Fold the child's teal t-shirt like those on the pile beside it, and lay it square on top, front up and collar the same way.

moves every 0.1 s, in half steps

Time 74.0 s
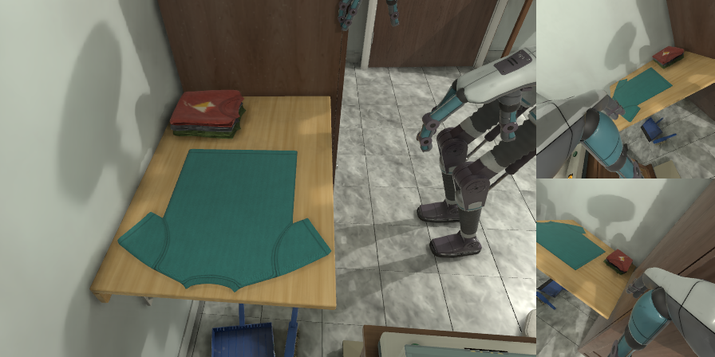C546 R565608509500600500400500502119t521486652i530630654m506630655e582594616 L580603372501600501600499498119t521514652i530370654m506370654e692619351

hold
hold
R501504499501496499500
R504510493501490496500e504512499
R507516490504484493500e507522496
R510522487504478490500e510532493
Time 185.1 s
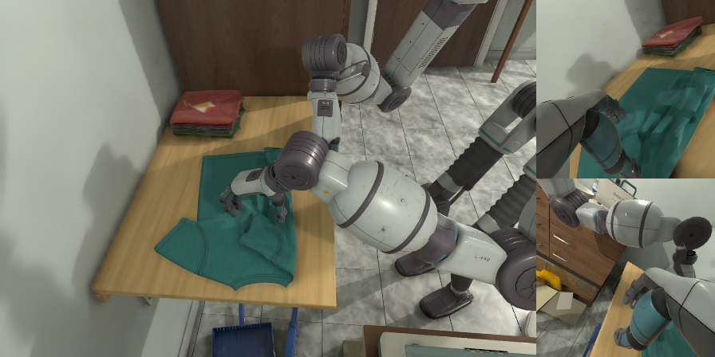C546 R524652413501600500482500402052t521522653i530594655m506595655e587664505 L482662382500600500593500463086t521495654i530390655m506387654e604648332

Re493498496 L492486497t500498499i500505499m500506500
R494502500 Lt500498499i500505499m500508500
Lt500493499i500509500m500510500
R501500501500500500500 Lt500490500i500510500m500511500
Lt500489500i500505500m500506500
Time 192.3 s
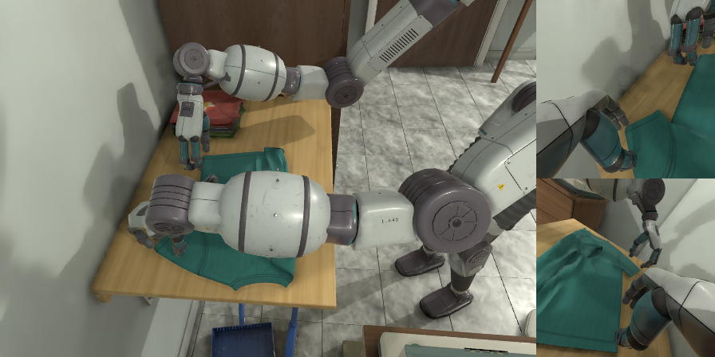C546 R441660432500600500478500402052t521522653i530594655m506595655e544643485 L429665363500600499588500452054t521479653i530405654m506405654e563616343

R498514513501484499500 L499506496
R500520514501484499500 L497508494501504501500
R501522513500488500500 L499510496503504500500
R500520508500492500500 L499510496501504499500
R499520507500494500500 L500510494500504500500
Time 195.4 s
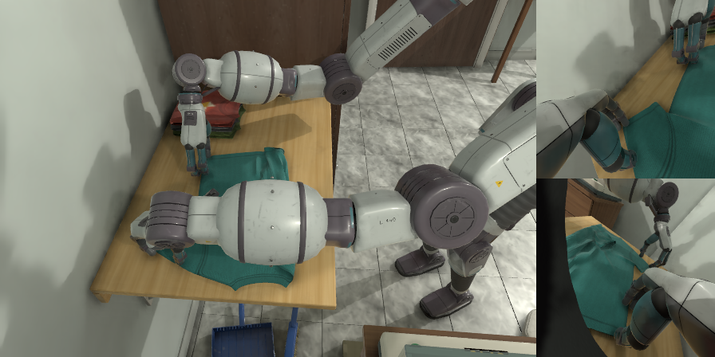C546 R442669435500600501492501400045t521526653i530591654m506592654e543642488 L429670361500600500585500448048t521475653i530407654m506407654e562615344

R510508502499506499500t502524494i500485497m500492498 Lt502474494i500517497m500509498
R510508502t502518496i500488498m500492499 L504506496t502481495i500514497m500509498
R508506503499504501500t501511498i500492499m500493500 L504506496i500509498m500507499
R510504504499504501500t500503500 L504504496t500499501i500503500m500505500
R510506504500506500500t500501501i500497500m500496500 L504504496t499502502m500503501
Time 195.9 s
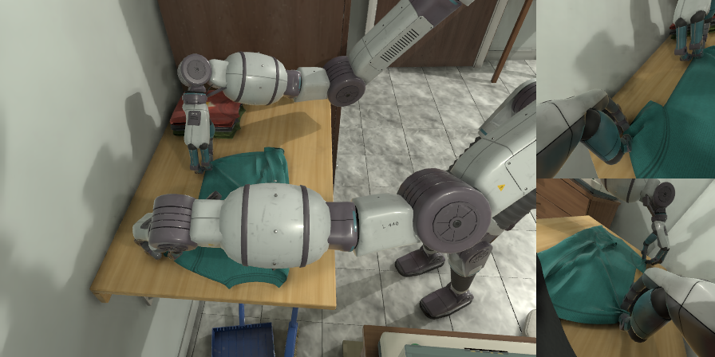C546 R443669436500600500488500401009t523549648i530576652m506582653e546644489 L430671360500600501585501448007t524450647i530426651m506418652e563617343

R510506504t500497502i500499500 L504506496t499504503i500499502
R507508501500504500500i500500501 L504506496t499502502i500500501m500502501
R507508501t499495502i500501501m500499501 L504508496t499503502
Rt500497502i500499501m500499501 L504510496t500500501i500501500m500503500
R501510499501502499500 L504510496t500501501i500501501
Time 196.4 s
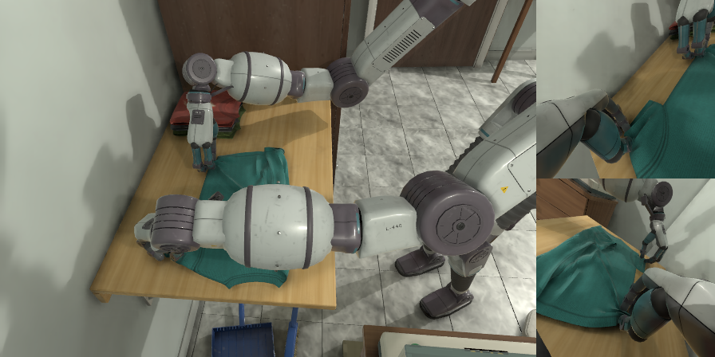C546 R446669436500600499485499401008t522548650i530575653m506578653e548646490 L431671360499600501585501448009t523453650i530425652m506422653e564618342

R500510497t501504499i500495499m500497499 L504510496t500497500i500504500m500503500
R500510494m500496499 L504510496t500497499m500503500
R500510494t501510497i500492498m500495499 L504510496t501491497i500508498m500505499
R497510494t501509497m500496499 L506510494
R499508496t502514496i500490497m500495499 Lt501488495i500509497m501505498
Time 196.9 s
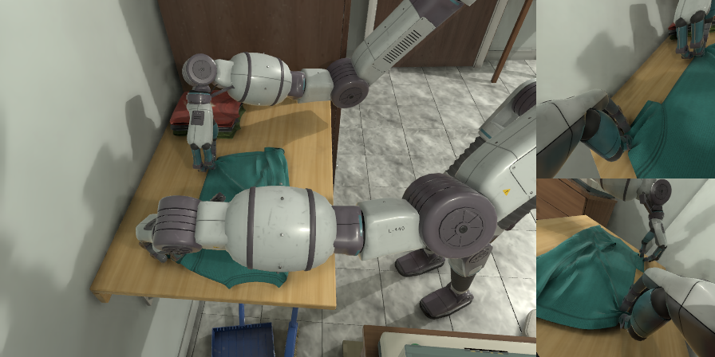C546 R446669435500600500484500401002t522550650i530571652m506574653e548646489 L432671359499600501585501448001t523449650i530429652m506427653e565619341

R500508494t502515495i499489497m500495499 L506510494t501488496i500509497
R499510493t502516494i499489496 Lt501486495i499511497m500504499
Rt502517494i499487496m500494498 L506510494t501485495
R497508494t502518493i500487495m500494498 L506510494t501485494i499513496m500502500
R497508494 L504510493t502484494i500514495m500502500
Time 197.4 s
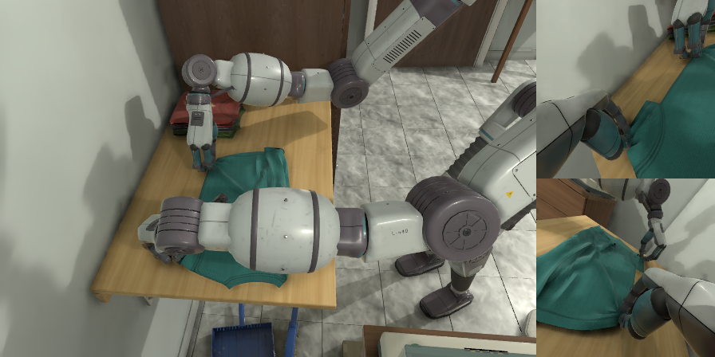C546 R446669434500600500484500401001t522550651i529570653m506572653e548646489 L434671359499600501585501448000t522448650i529428653m506432651e566620340

R497510494t502519493i500486495m500494498 L503510494t502484494i500515495m500502500
Lm500502500
Lt502483494i500516495m500502500
Rt502520492i500486494m501493497 Lt502483493
R499508499i500485494 L500510497t502482493i500517494m500502500
hold
Lt502481492
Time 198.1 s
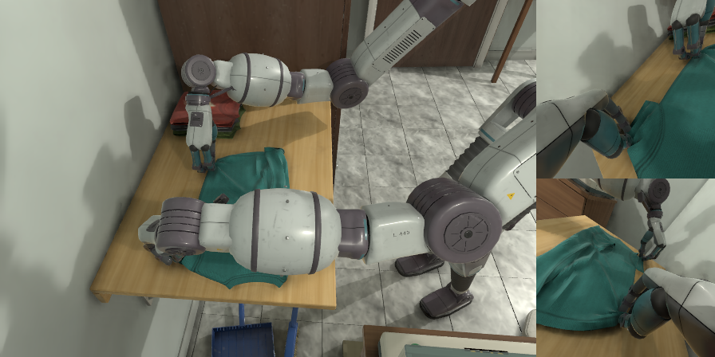C546 R445669434500600500484500401000t522550651i530570654m506571653e548646488 L434670358499600501585501448000t522447651i530428654m506436651e566620340

Li499518493m500502499
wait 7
L501508499
R497504497499500504500 L501500499500494500500
R494500497498500510500 L503490497500488500500
R493494499500502514500 L503478497500482503500
R493490499501502516500m500493497 L503468497500480503500
